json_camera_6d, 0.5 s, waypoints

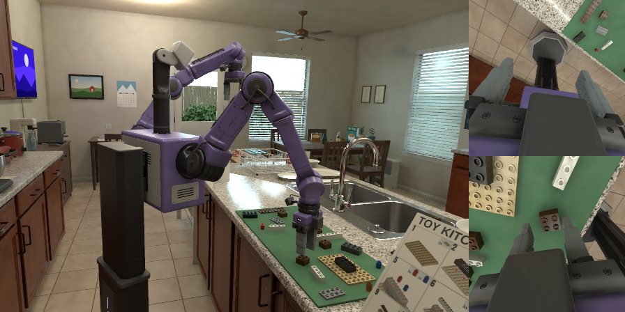R 228 294 1014, -2 98 17, -74 10 -67, 44. L -1 -272 1493, -3 98 18, 66 15 -74, 94. Base. Camera 523, 3 -98 -18
{"right": {"position": [0.228, 0.294, 1.014], "rotation": [0.677, 0.144, -0.722, -0.736, 0.100, -0.670], "gripper": 0.044}, "left": {"position": [-0.001, -0.272, 1.493], "rotation": [0.752, -0.094, 0.653, 0.659, 0.153, -0.736], "gripper": 0.094}, "base": [0.000, 0.000, 0.000]}

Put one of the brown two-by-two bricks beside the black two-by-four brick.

{"right": {"position": [0.219, 0.324, 1.021], "rotation": [0.694, 0.150, -0.704, -0.719, 0.099, -0.688], "gripper": 0.044}, "left": {"position": [0.000, -0.272, 1.493], "rotation": [0.751, -0.095, 0.653, 0.660, 0.152, -0.736], "gripper": 0.094}, "base": [0.000, 0.000, 0.000]}
